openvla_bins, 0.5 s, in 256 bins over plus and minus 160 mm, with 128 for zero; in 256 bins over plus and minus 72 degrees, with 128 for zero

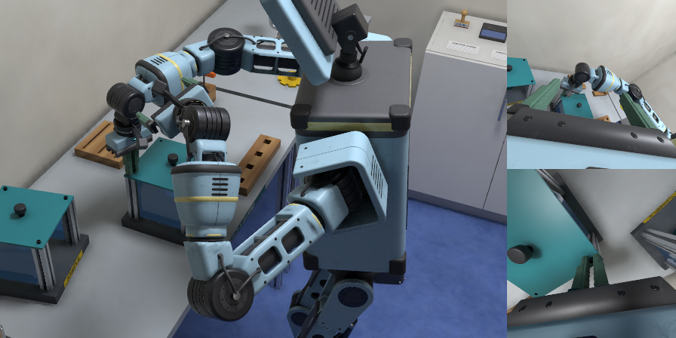R -316 -2 1815, -4 78 62, -71 42 -57, 9. L -185 -144 1454, -47 -30 83, 75 -62 20, 110. Base. Camera 1325, 3 -78 -62

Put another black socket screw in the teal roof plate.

128 128 128 125 209 192 0 128 128 128 128 128 128 255 128 128 128
